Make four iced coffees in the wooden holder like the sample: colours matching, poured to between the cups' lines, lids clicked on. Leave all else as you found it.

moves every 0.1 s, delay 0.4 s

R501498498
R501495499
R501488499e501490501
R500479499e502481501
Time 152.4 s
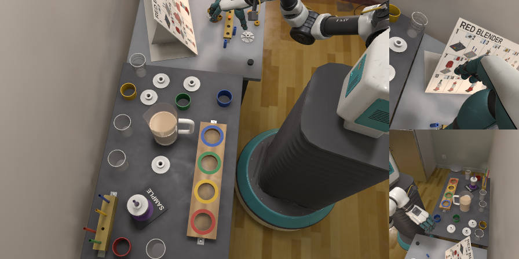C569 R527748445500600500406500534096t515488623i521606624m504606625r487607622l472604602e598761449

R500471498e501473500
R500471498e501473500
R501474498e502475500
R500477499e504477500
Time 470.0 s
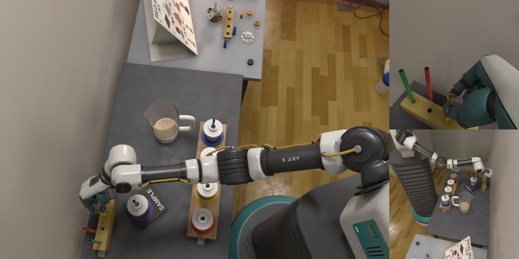C569 R423778291502587450400500496000t515536625i516556626m506544574r490540566l478539560e527732313

R502495499m500500497r500500497l501501497
R502489499t502513496m500500497
R502480500m500500497r500500497
R501471500m500500497r500500497l500500498
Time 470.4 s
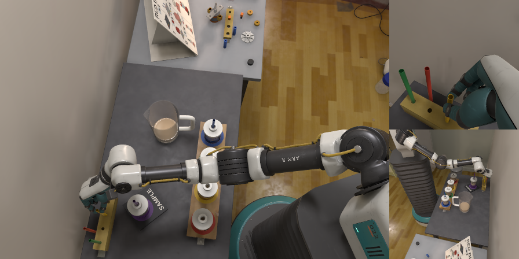C569 R423778291502587450400500496000t515536624i516555625m506544571r490540563l479539557e527733313

R502465500
R502462499m500500497r500501497l500500498
R502459499
R502456499500499500500
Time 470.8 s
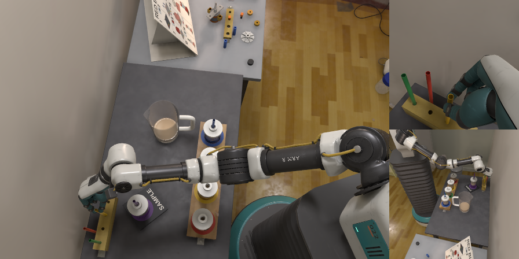C569 R423773291502587450400500496000t515537624i516555625m506544568r490540560l479540554e527733314

R503449499500498500500m500501498r499501499l500501499
R505444500500496500500
R509441502500494500500
R515443504500491500500r500502499l500501499
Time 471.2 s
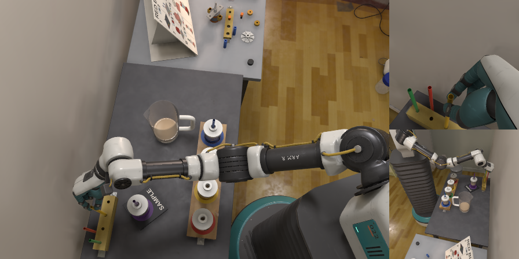C569 R423759291502587450400500497000t515537624i516555625m506544565r490541557l479540552e526732315

R521450505500488500500
R526461507500485500500
R531472508500484500500
R535483510500482500500
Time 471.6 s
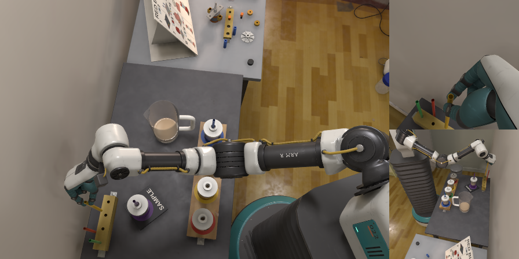C569 R425738292505587450400500491000t515537624i516555625m506545563r490542556l478541551e523727316

R538492510500481499500
R539497510500481499500
R539501509500481500500
R539506509500481500500
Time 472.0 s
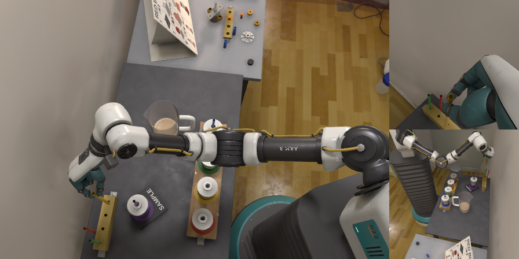C569 R435725295513587452404499472000t515537624i516555625m506545563r490543556l478542551e522723323

R541512509500481500500
R543518509499481499500
R545523509499480499500
R548526509499479499500
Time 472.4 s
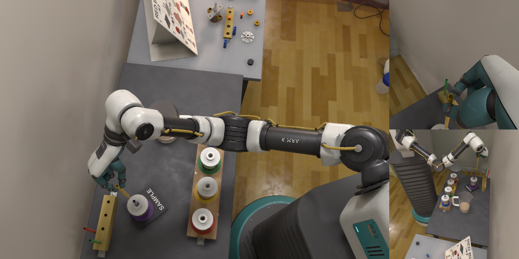C569 R450724299525587458414500449000t515537624i516555625m506545563r490543556l478542551e526725334

R551524509500479499500
R553519508500479499500
R553512508500480500500
R553506507499481500500
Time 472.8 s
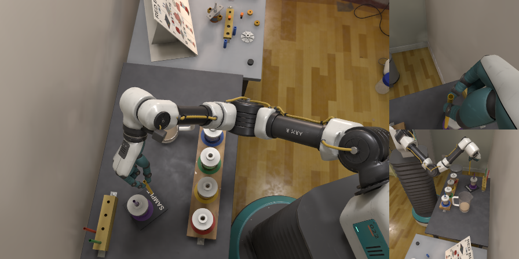C569 R467732303535587465430500429000t515537624i516555625m506545563r490543556l478542551e534728347

R554503507500481499500
R554502507500481499500
R546503506500483499500
R532504504499488499500
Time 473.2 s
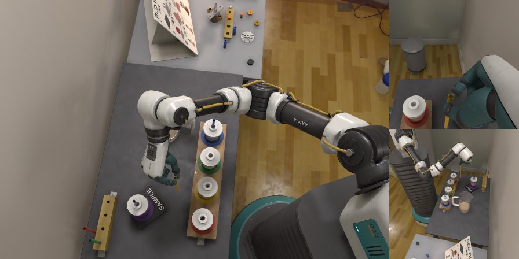C569 R487739307543587477452500412000t515537624i516555625m506545563r490543556l478542551e545727361

R518504502499493499500
hold
R501500499500499500500
hold
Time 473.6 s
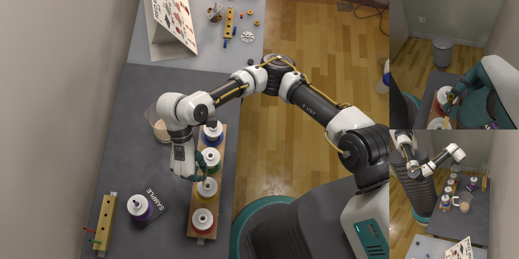C569 R506740311548587488474501404000t515537624i516555625m506545563r490543556l478542551e555717375

hold
R500500499
R500502499
R500505498
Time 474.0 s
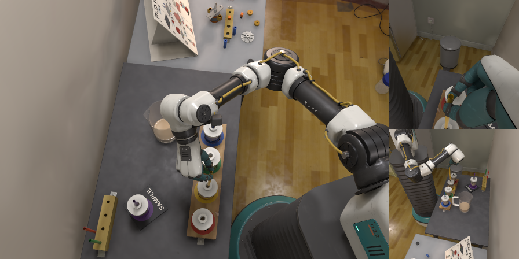C569 R509741311548587489478500402000t515537624i516555625m506545563r490543556l478542551e557713378

R499507498
R499508498
R499508499
R500506499
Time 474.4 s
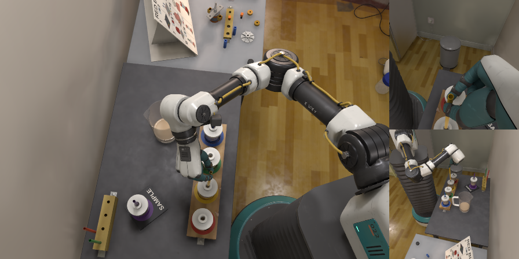C569 R508742311548587489478500403000t515537624i516555625m506545563r490543556l478542551e557714378

R500504499
hold
hold
hold
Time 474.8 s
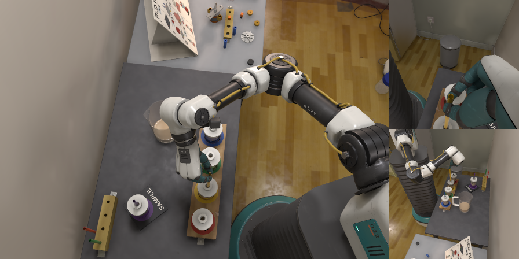C569 R508745311549587489478500403000t515537624i516555625m506545563r490543556l478542551e557717376

R501500499
R501502499
R500507499
R500512499
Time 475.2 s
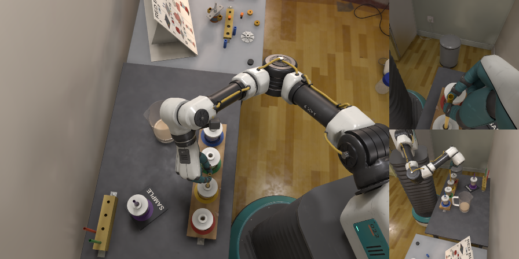C569 R508747311548587489478500403000t515537624i516555625m506545563r490543556l478542551e558718376

R500518499
R500522500
R500530500
R500537500
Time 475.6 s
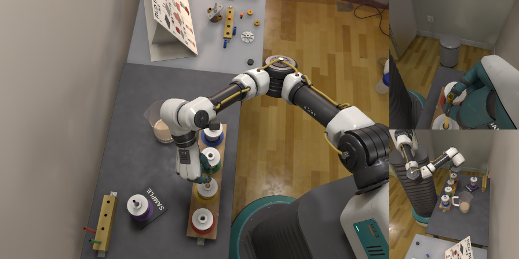C569 R508749311548587489478500403000t515537624i516555625m506545563r490543556l478542551e558719376

R500540499
R500537499
R501528499
R501519499t502510497i502490497
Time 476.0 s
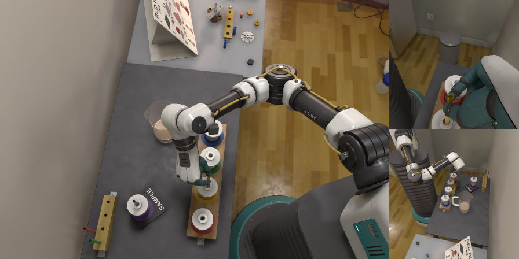C569 R508759311549587489478500403000t515537624i516555625m506545563r490543556l478542551e559725373

Rt501503499i501497499
R500502499t500499500i500501500
Rt499497500i499503500
Rt500495500i499505500
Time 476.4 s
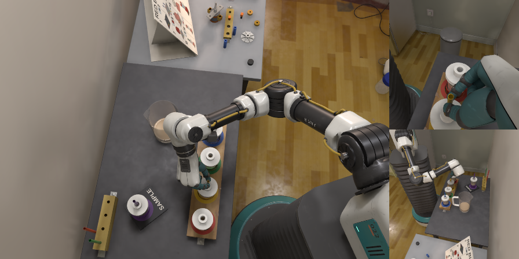C569 R508773311549587489478500403000t515537624i516555625m506545563r490543556l478542551e562735366

Rt500490500i499511499m500498503r500498504l500498504
Rt500493500i499509499m500499503r500499504l500499503
Rt500496500i499506500m500499507r500498507l501498506
Rm500500504r500500504
